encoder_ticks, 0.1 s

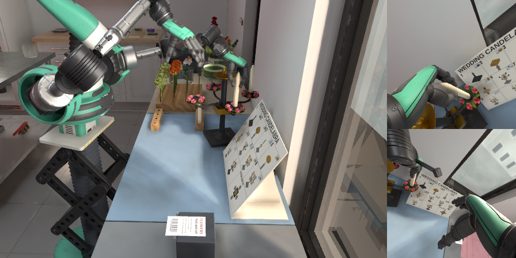R joints 125 28 -75 94 -94 103 -115, 451 -40 469, -1 0 -100, 100 0 -1, 96, tips 15 -12 123, 21 106 124, 4 106 125, -13 107 122, -28 104 102. L joints 104 37 -78 84 61 -89 56, 618 175 329, 4 3 -100, -97 -24 -5, 12, tips 15 -33 124, 24 -59 125, 6 -59 125, -10 -43 56, -22 -42 51. Torso joints 295. Base. Camera 718 -1024 743, -20 86 -46, 97 23 1
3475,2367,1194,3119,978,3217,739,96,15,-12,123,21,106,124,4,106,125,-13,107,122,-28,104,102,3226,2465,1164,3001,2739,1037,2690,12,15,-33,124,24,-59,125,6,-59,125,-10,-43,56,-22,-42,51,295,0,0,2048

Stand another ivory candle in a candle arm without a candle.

3475,2366,1194,3118,977,3217,738,96,15,-12,123,21,106,124,4,106,125,-13,107,122,-28,104,102,3224,2466,1163,3002,2737,1038,2692,0,15,-47,119,23,-53,123,6,-51,122,-11,-43,56,-21,-41,52,295,0,0,2048
